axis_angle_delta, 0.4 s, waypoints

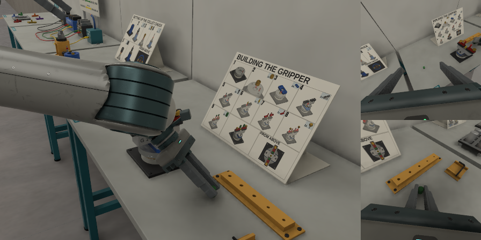R 643 -392 825, 46 -54 -70, -76 -65 0, 18. L 481 331 1194, 71 -24 -66, -36 -93 -4, 128. Base. Camera 229 -941 1353, 45 78 -43, 87 -50 0

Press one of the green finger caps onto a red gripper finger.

right position: -0.5 9.5 11.9; rotation: -0.02 0.02 1.00 14.5; gripper: 0.0
left position: 0.0 0.0 0.0; rotation: 0.35 -0.94 -0.03 0.1
base: 0.0 0.0 0.0
